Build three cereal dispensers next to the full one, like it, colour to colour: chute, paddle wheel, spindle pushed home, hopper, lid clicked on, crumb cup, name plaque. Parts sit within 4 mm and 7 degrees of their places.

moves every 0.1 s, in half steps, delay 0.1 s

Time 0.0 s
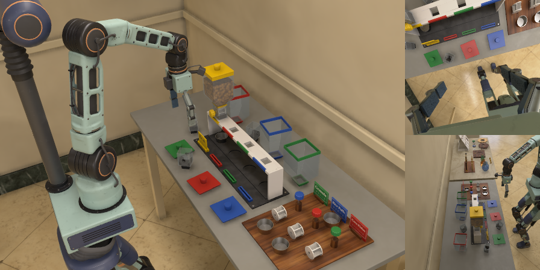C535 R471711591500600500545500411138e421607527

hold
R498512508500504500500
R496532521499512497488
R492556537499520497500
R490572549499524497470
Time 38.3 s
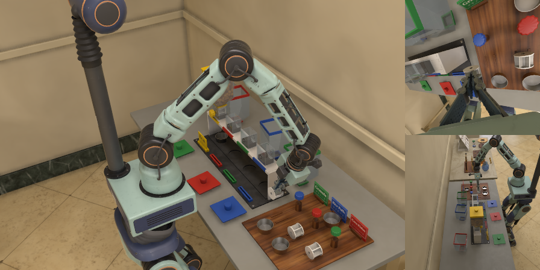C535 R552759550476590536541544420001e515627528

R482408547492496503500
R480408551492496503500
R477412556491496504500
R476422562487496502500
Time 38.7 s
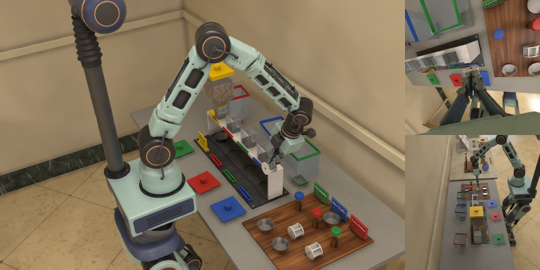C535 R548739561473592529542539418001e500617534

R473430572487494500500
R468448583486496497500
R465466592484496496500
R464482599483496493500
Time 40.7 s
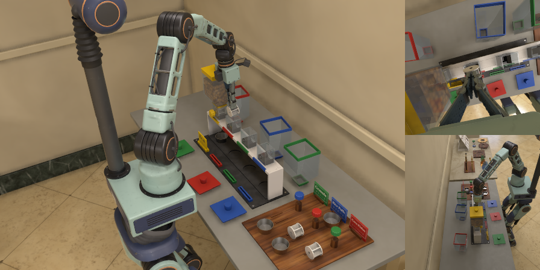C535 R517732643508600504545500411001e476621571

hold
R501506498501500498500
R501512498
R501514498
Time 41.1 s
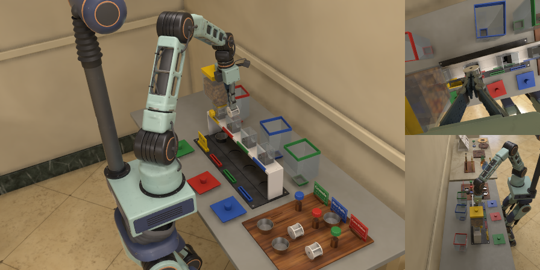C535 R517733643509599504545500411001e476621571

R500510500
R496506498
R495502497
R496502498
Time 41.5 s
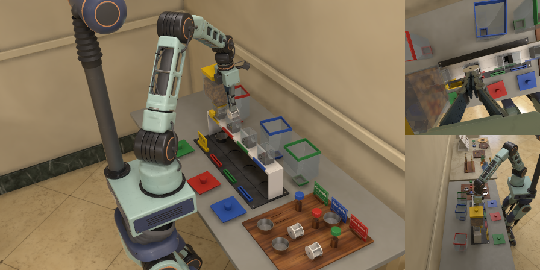C535 R516735642509599504545500411001e476621571

R500502500
R504506502498500504500
R505508503495500509500
R505512503494500511500
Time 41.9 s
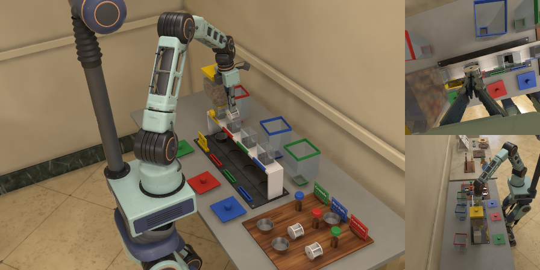C535 R517736642506600502545499411001e478622573

R505514503495500509500
R504524502497500505500
R502534501498500504500
R502542501
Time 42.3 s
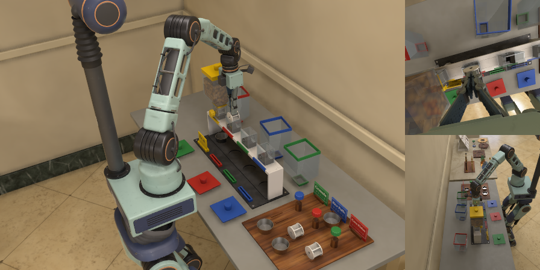C535 R518741643501600500545499411001e482626576

R500540500
R500532500
R500522500
R500512500
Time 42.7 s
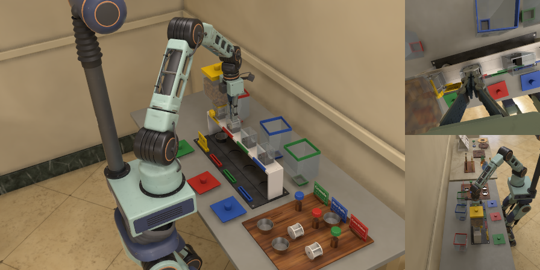C535 R518749643501600500545499411001e483629579

hold
hold
R500502500500500500510
R500502500500500500503
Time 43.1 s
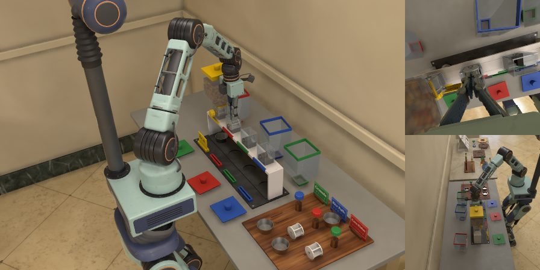C535 R518749643501600500545499411004e483629579

R500488500
R500464500
R505450487498502499500
R514454460492504494500
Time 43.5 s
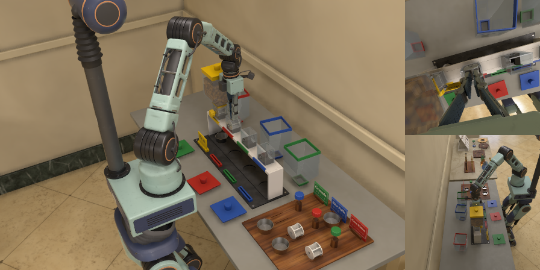C535 R518743642501600499544499410008e482626576

R526462433488506489500
R531472415485508485500
R537480404482508484500
R539484401482506484500
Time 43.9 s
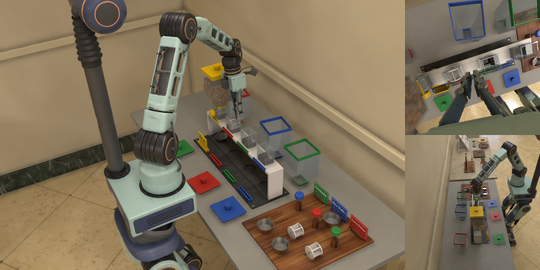C535 R525736624511599488539485409008e477620570

R538488402482506486500
R539490401482506486500
R539494401481504488500
R539496401482502491500
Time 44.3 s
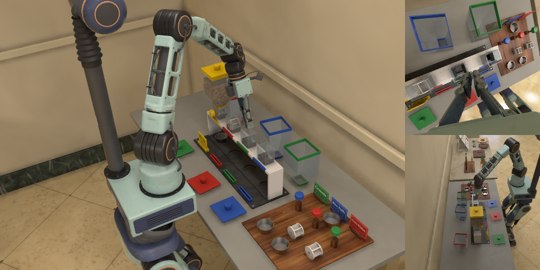C535 R533734602521595476533470411008e475616563

R539498401484502492500
R539498401484502492500
R536504401485500494500
R536516406486498497500
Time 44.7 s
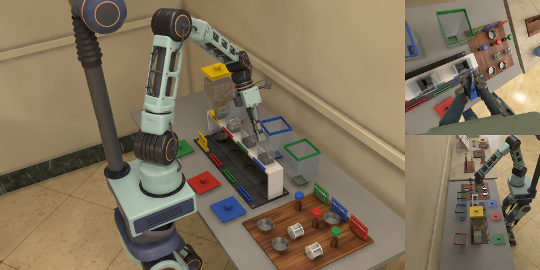C535 R542734581525590465531459414008e475614559

R533534411488498498500
R530556421490498497500
R527568426490498497500
R526570430491498500500
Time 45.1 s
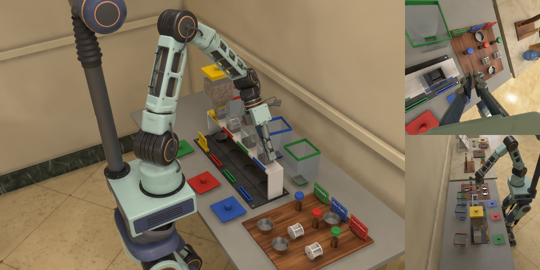C535 R549745562527587459531451418008e481617562

R527570428493498501500
R526570430495498502500
R526570430495498504500
R527572428495496504500
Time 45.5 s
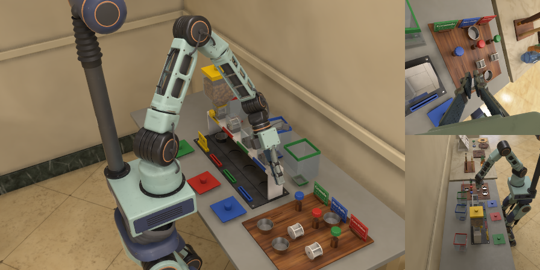C535 R555761547526585455533448421008e492626570

R527570431496496503505
R524566433498498504500
R522558441497498505500
R517544455
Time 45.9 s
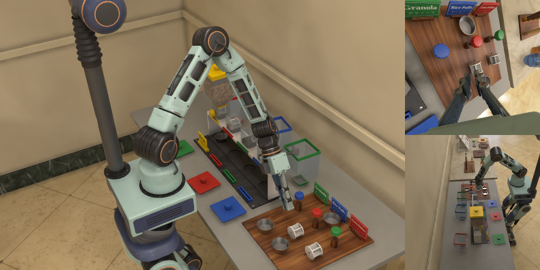C535 R560776532524585453537447423013e505638574

R511526474499498502500
R503510490
hold
hold
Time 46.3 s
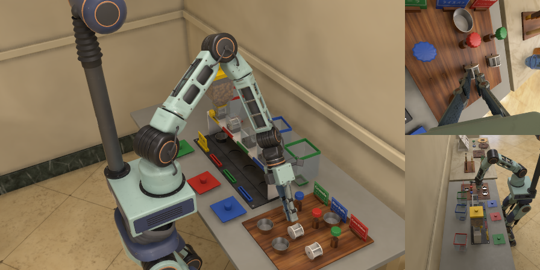C535 R561779528523585453538447424013e508641575

hold
R501506498495500497500
R501512498491500495500
R504516497489502494500
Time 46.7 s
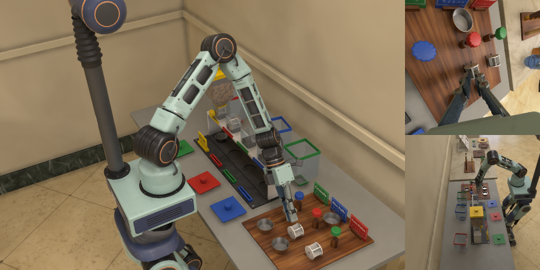C535 R561781528525583450537444426013e507645579

R506520492490502493500
R507522488494500495500
R507520488
R505510491498500499500
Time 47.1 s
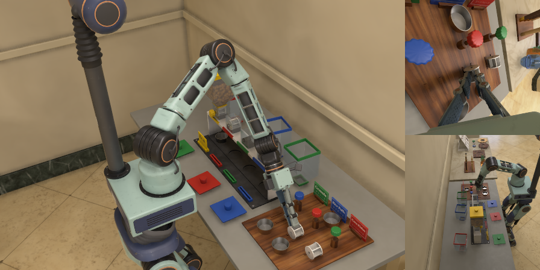C535 R563785526527579446534439428013e507653586

R500504496
hold
R500500500
hold
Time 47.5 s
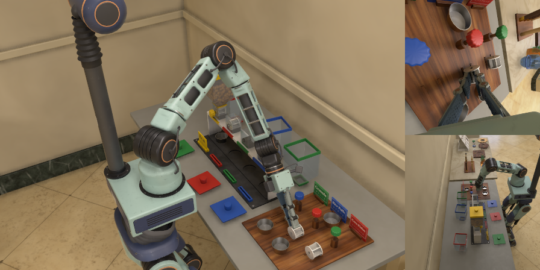C535 R563786525527579445534439429013e507654586

R500500500500500500487
hold
hold
hold
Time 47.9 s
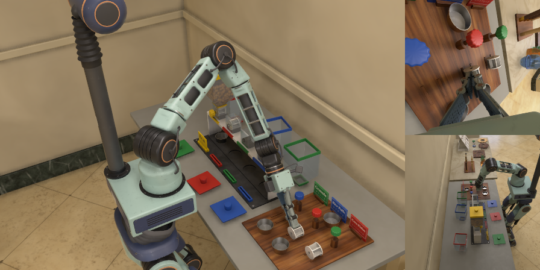C535 R563785525527579445534439429002e507654586

hold
hold
hold
hold
R498478508502500501500
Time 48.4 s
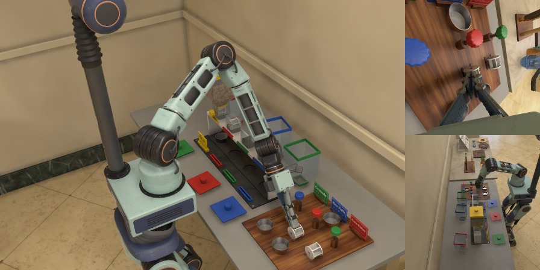C535 R563785525527579445534439429001e507654586

R495456518504500500500
R487438538509502500500
R478432559512504499500
R474426570513504500500
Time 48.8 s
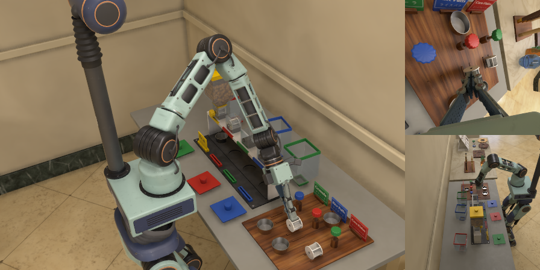C535 R561775532527582449534442426001e500639579

R475426573512504502500
R476428571512504502500
R475428573514502503500
R473426572516502504500
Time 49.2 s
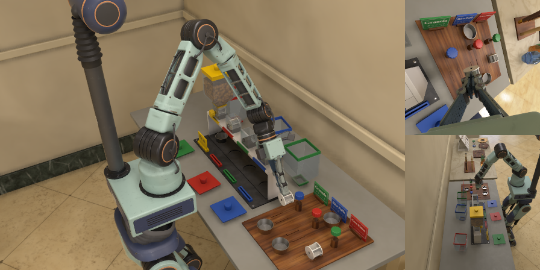C535 R555759548526587457532450419001e490623566

R476426571516502504500
R476426571513502505500
R475428573513502505500
R474430575515500506500
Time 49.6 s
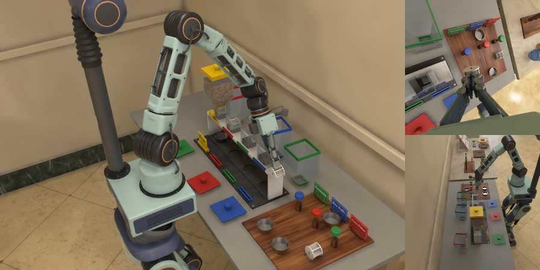C535 R549742563523592467533461414001e480614555

R475430577517500507500
R473440581519498508500
R469452590520498508500
R466472595520496508500
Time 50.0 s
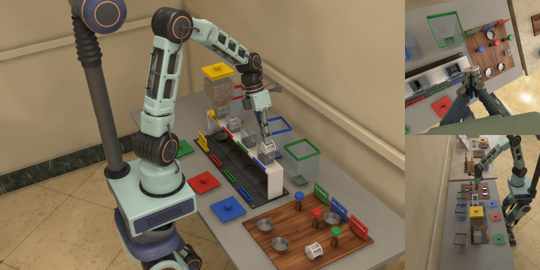C535 R543728581519596479535474410001e475610548

R466488599522494509500
R466500599522492509500
R467506598522490509500
R470512586519490510500
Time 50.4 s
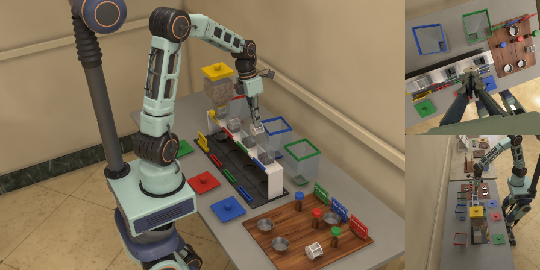C535 R535725602512599495541491409001e476611551

R477516569516492508500
R489526537510496503500
R496534512504498500500
R500524500
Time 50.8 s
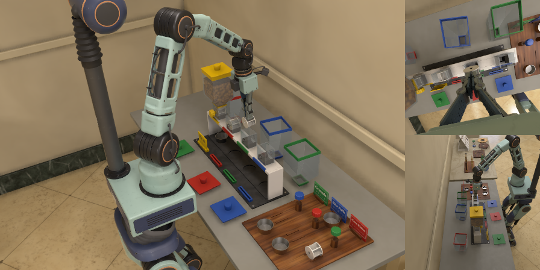C535 R531730615508600505545501411001e478613555

R501508498
hold
hold
R500506500
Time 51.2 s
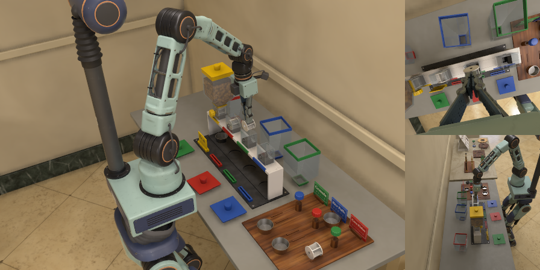C535 R531732615508600505545501411001e478613555

R499512502499502497500
R499514502
R498510499
R499506497
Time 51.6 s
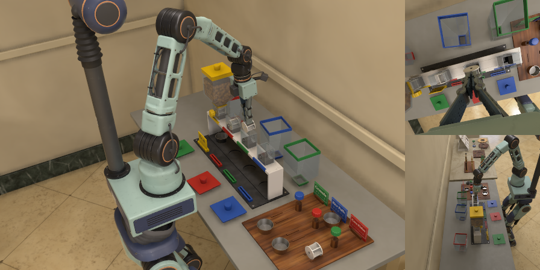C535 R531734615509599505545500410001e479614556

R496502498
R496502498
R498502499
R502506501498500504500
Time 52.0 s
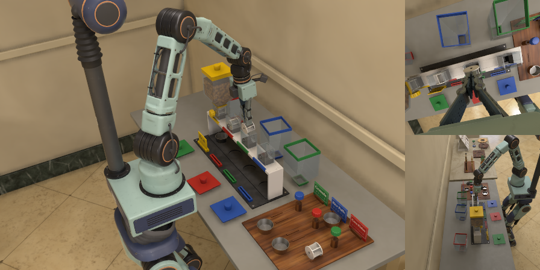C535 R531735614509599505545500411001e478614556

R505508503495500509500
R507512504494500511500
R505516503495500509500
R504524502497500505500
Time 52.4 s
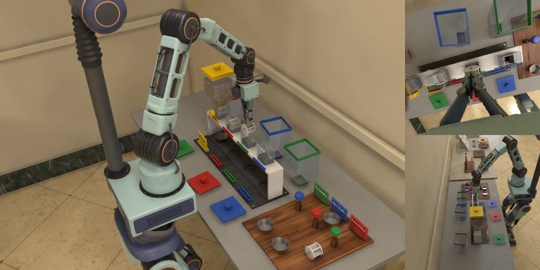C535 R532737615503600502545500411001e483617560

R504534502498500504500
R502540501
R500540500
R498532499
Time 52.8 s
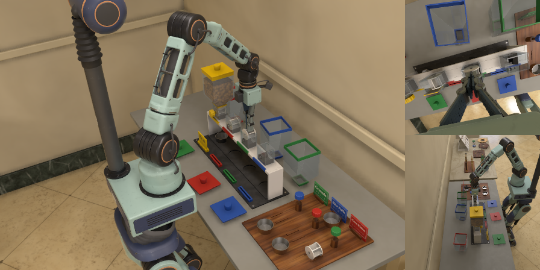C535 R532745615501600500545500411001e486620564

R498524499
R500512500
hold
hold
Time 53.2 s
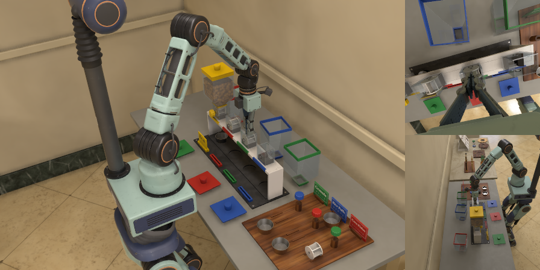C535 R532749615501600501545500411001e487621565

R500500500500500500510
R500500500500500500503
hold
hold
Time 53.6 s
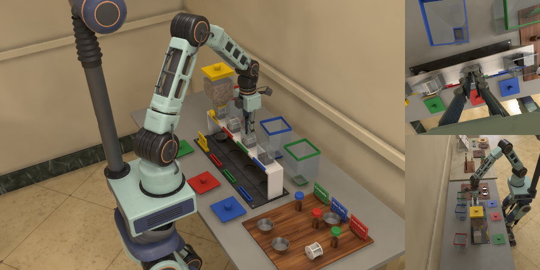C535 R532749615501600501545500411008e487621565

R500496500
R500476500
R502456496498500499500
R510450473494504495500
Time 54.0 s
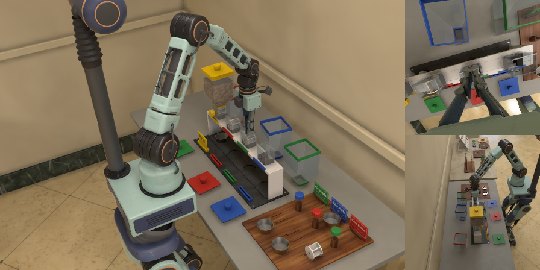C535 R532746615501600500545500411008e486619563

R520456445489506492500
R529466420484508487500
R535476408481508485500
R537482400479506484500
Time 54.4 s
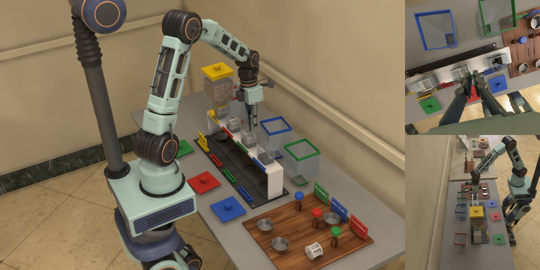C535 R537737602509599491540489409008e480615557

R537488400481506485500
R538496402480506487500
R538506402481504488500
R536524406482502491500
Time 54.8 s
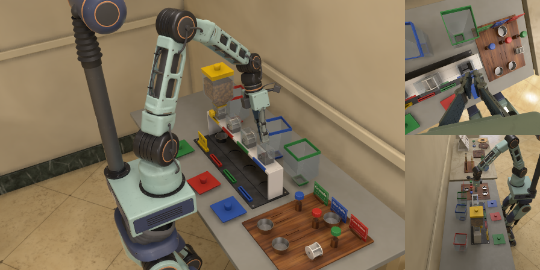C535 R545735580518596477534472410008e479613554

R534540409484502492500
R532552413484500492500
R531554415486500493500
R530554417488500496500
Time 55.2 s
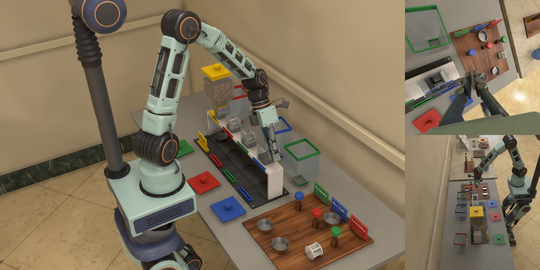C535 R553744560523591466531460414008e484616558

R531554415488498496500
R531554415488498496500
R531552419489498499500
R530554417491496500500
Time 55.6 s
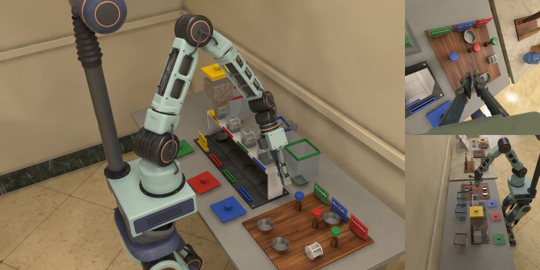C535 R560756541525587458531452418008e494624564

R532556413493496501500
R530554417495496502500
R531552419494496503505
R530550421495496504500
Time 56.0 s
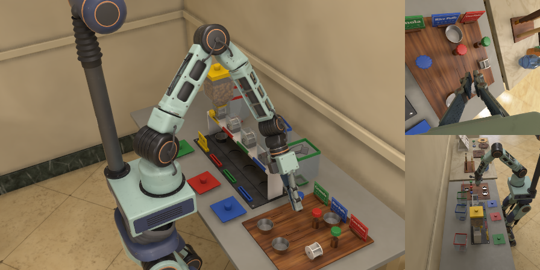C535 R567769523525585454534448422008e508635567

R529548423495496504500
R522540437
R515526458499498502500
R508512480
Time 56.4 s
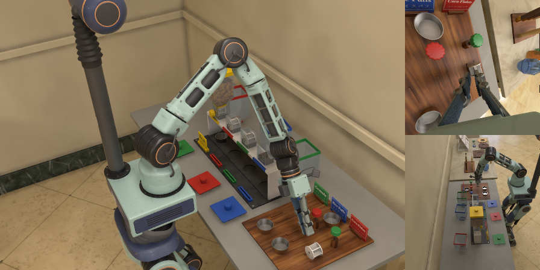C535 R572778508523585453537447424013e519644564

R503504495
hold
hold
hold
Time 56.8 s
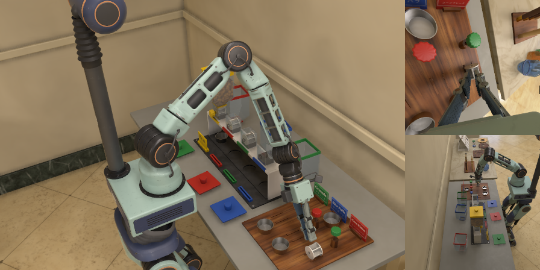C535 R573779506524585453538447424013e519644564

hold
R500512496492502498500
R502522492487502495500
R508526489
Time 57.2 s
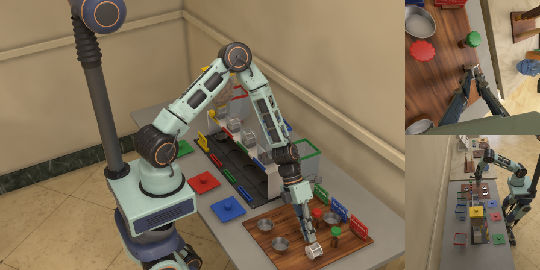C535 R573782505524582448536443426013e519650570

R510526485495500497500
R507518488
hold
hold
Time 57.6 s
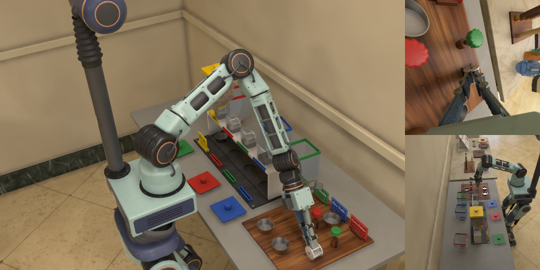C535 R574786503525581446536441428013e521656573

R500500500500500500487
R500500500
hold
hold
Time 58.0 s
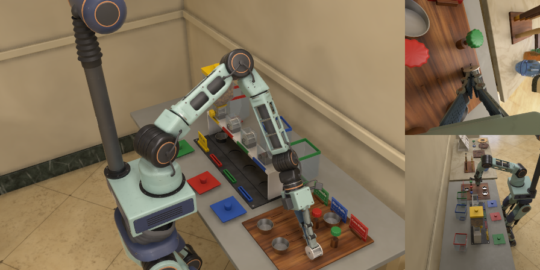C535 R574785503525581446536441428002e521656573

hold
hold
hold
hold
R498480508503500499500
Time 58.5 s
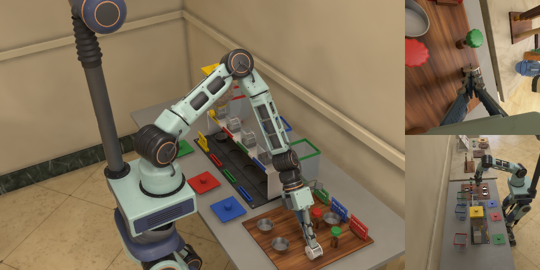C535 R574785503525581446536441428001e521656573

R493458521504502500500
R482446547509504500500
R475444568513506498500
R473444581514506499500
